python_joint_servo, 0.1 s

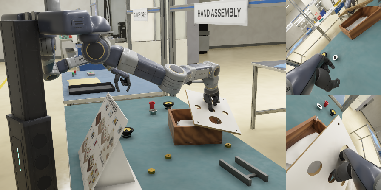R joints 41 67 -73 48 76 -61 -46, 644 -325 939, -2 -22 -98, 72 67 -16, 0, tips 15 43 121, 22 51 122, 6 48 123, -10 43 56, -22 42 51. L joints 55 59 -73 83 69 -66 -22, 562 230 988, 0 0 -100, -77 64 0, 22, tips 15 -21 124, 15 -72 125, 7 -44 74, -10 -40 66, -22 -40 59. Torso joints 673. Base. Camera -631 -1220 1412, 66 71 -24, 73 -69 -4
right.servo_j([0.720, 1.178, -1.278, 0.836, 1.319, -1.058, -0.809])
right.gripper.move(0.000)
right.move_thumb(0.015, 0.043, 0.121)
right.move_index(0.022, 0.051, 0.122)
right.move_middle(0.006, 0.048, 0.123)
right.move_ring(-0.010, 0.043, 0.056)
right.move_little(-0.022, 0.042, 0.051)
left.servo_j([0.958, 1.025, -1.275, 1.442, 1.208, -1.144, -0.385])
left.gripper.move(0.022)
left.move_thumb(0.015, -0.021, 0.124)
left.move_index(0.015, -0.072, 0.125)
left.move_middle(0.007, -0.044, 0.074)
left.move_ring(-0.010, -0.040, 0.066)
left.move_little(-0.022, -0.040, 0.059)
torso.move(0.673)
base.move(0.000, 0.000, 0.000)

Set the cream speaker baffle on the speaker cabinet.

right.servo_j([0.714, 1.193, -1.294, 0.853, 1.288, -1.068, -0.760])
right.move_thumb(0.018, 0.065, 0.110)
right.move_index(0.020, 0.040, 0.118)
right.move_middle(0.005, 0.040, 0.118)
right.move_ring(-0.010, 0.043, 0.055)
left.move_thumb(0.015, -0.022, 0.124)
left.move_middle(0.006, -0.044, 0.074)
left.move_little(-0.021, -0.040, 0.059)
